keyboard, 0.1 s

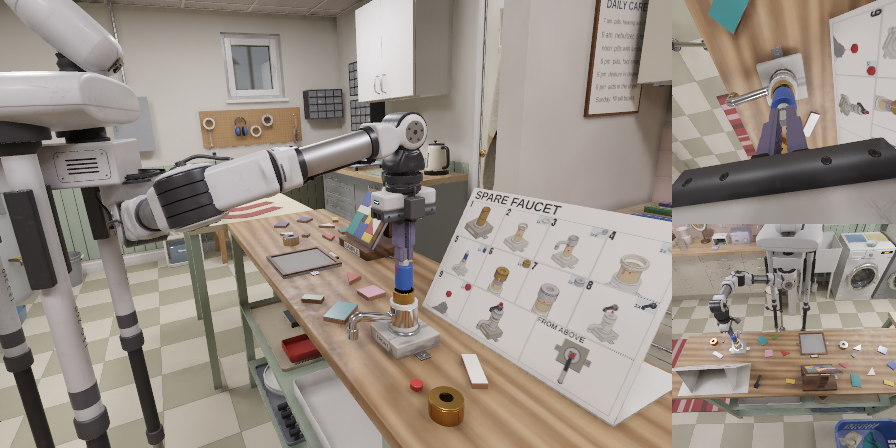R 114 253 690, 0 100 0, 91 0 42, 8. Base. Camera 439, -1 26 96, 100 6 0

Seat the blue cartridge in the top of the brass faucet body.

> f2 x7
